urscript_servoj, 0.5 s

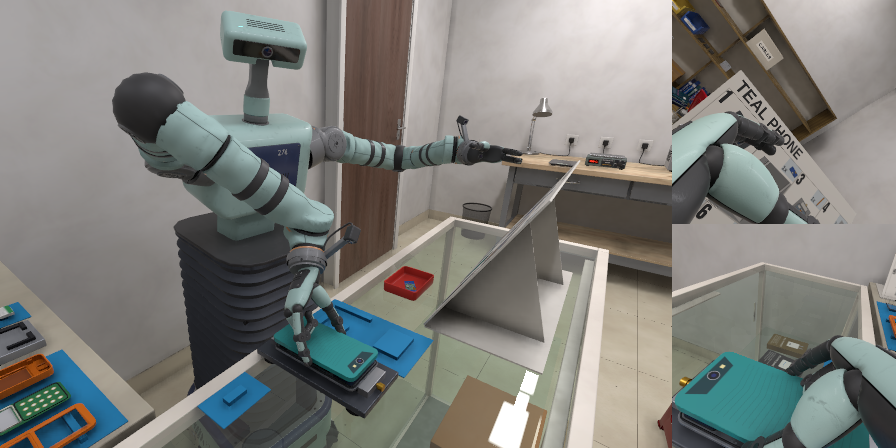R joints 117 54 -122 113 -153 95 -21, 572 -236 46, 58 8 -81, 13 -99 0, 44, tips 13 1 104, 13 80 105, 5 37 53. L joints 23 76 0 112 90 -15 103, 567 299 277, 40 -90 17, -91 -37 16, 81, tips 13 10 103, 18 -89 104, 3 -89 105. Torso joints 195. Base. Camera 889 -545 393, -65 68 -34, 71 70 2
servoj([2.0466, 0.9379, -2.1363, 1.9714, -2.6633, 1.6600, -0.3730]) # right
rq_move(114) # right
set_thumb([0.013, 0.001, 0.104]) # right
set_index([0.013, 0.080, 0.105]) # right
set_middle([0.005, 0.037, 0.053]) # right
servoj([0.3946, 1.3340, 0.0042, 1.9571, 1.5640, -0.2613, 1.7978]) # left
rq_move(0) # left
set_thumb([0.013, 0.010, 0.103]) # left
set_index([0.018, -0.089, 0.104]) # left
set_middle([0.003, -0.089, 0.105]) # left
set_torso([0.195])
set_base([0.000, 0.000, 0.0000])

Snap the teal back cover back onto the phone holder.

servoj([2.0208, 0.9130, -2.1372, 1.9512, -2.6658, 1.6570, -0.3656]) # right
rq_move(163) # right
set_thumb([0.013, 0.016, 0.104]) # right
set_index([0.013, 0.065, 0.106]) # right
servoj([0.3945, 1.3341, 0.0043, 1.9576, 1.5625, -0.2613, 1.7993]) # left
set_base([0.000, 0.000, -0.0001])
